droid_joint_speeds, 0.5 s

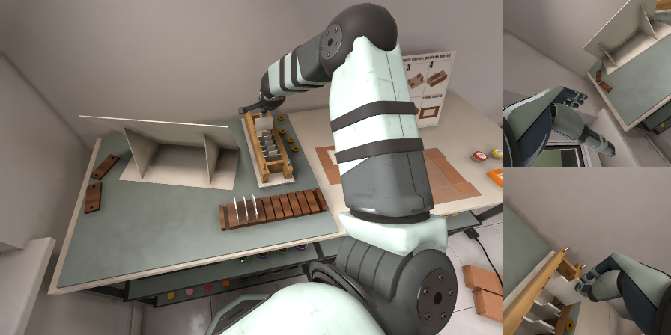R joints 131 19 2 90 22 7 1, 618 -390 175, 11 -11 -99, 88 -46 15, 0, tips 14 33 104, 14 43 106, 6 38 53, -9 36 47. L joints 162 -11 -64 124 -63 -23 -30, 390 342 351, -1 0 -100, -97 25 1, 81, tips 13 10 103, 18 -89 104, 3 -89 105, -11 -90 102. Torso joints 748. Base. Head -31 53. Camera 118 -38 672, 51 -31 -80, -51 -86 0

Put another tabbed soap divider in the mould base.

[-0.03, 0.00, 0.00, 0.01, -0.01, 0.07, 0.00, 1.00, 0.000, 0.000, 0.000, 0.000, 0.000, 0.000, 0.000, 0.000, 0.000, 0.000, 0.000, 0.000, 0.00, 0.00, 0.00, 0.00, 0.00, 0.00, 0.00, 0.00, 0.000, 0.000, 0.000, 0.000, 0.000, 0.000, 0.000, 0.000, 0.000, 0.000, 0.000, 0.000, 0.000, 0.000, 0.000, 0.000, 0.00, 0.00]
